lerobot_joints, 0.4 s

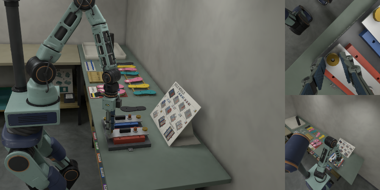R joints -20 29 -29 139 44 20 -19, 341 -38 825, 0 -1 -100, 49 87 0, 36. Torso joints 352. Base. Camera 137 -1208 1559, 27 87 -41, 96 -26 8
{"j1.pos": -20.0, "j2.pos": 29.5, "j3.pos": -29.0, "j4.pos": 139.0, "j5.pos": 44.0, "j6.pos": 19.5, "j7.pos": -18.6, "grip.pos": 26, "t1.pos": 351.9, "forward.pos": 0.0, "left.pos": 0.0, "turn_left.pos": 0.0}

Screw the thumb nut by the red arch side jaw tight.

{"j1.pos": -8.5, "j2.pos": 27.3, "j3.pos": -16.7, "j4.pos": 139.0, "j5.pos": 27.4, "j6.pos": 16.2, "j7.pos": -51.9, "grip.pos": 26, "t1.pos": 352.0, "forward.pos": 0.0, "left.pos": 0.2, "turn_left.pos": 0.0}
